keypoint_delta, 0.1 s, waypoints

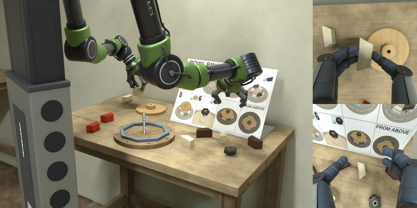R 286 439 1392, 21 76 62, 96 -3 -29, 69, tips 0 -43 146, 12 42 147, -12 42 147. L -87 493 1794, 19 93 31, 75 6 -66, 21, tips 0 20 145, 12 -19 146, -12 -19 146. Base. Camera 600, 0 31 95, 100 0 0

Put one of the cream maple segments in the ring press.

R478579462511464530497460542t500503500i500498500m500498500 L528480430493499509515501491t500490497i500509497m500509497 B501500500
